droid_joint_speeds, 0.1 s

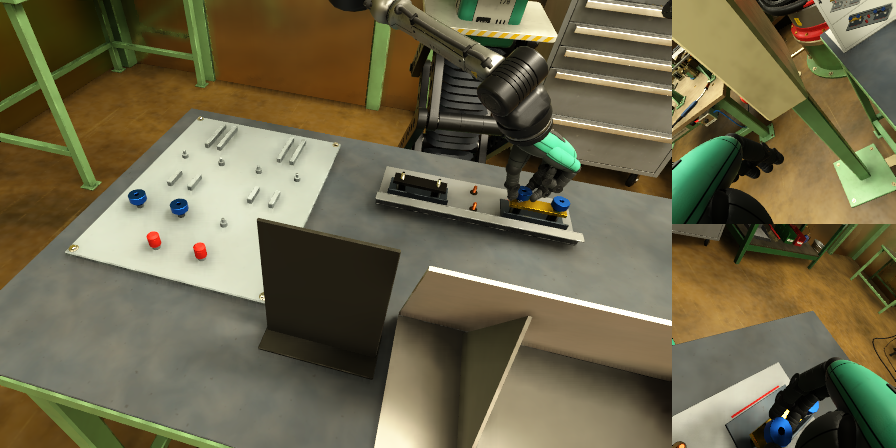R joints 76 21 -82 66 109 -69 -73, 506 5 45, 0 0 -100, -32 95 0, 17, tips 15 31 124, 24 64 125, 6 62 125, -10 43 56, -22 42 51. L joints -4 46 51 123 63 -102 -4, 352 481 229, 0 0 -100, -100 0 0, 96, tips 15 12 123, 21 -106 124, 4 -106 125, -13 -107 122, -28 -104 102. Torso joints 283. Base. Camera 1056 -263 457, -72 -3 -69, -10 99 6

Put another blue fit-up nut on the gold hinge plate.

[-0.06, 0.40, -0.05, 0.67, -0.34, 0.70, 1.15, 0.97, 0.000, 0.000, 0.000, 0.000, 0.000, 0.000, 0.000, 0.000, 0.000, 0.000, 0.000, 0.000, 0.000, 0.000, 0.000, 0.00, 0.00, 0.00, 0.01, 0.00, 0.00, 0.01, 0.00, 0.000, 0.000, 0.000, 0.000, 0.000, 0.000, 0.000, 0.000, 0.000, 0.000, 0.000, 0.000, 0.000, 0.000, 0.000, 0.000, 0.000, 0.000, 0.00]
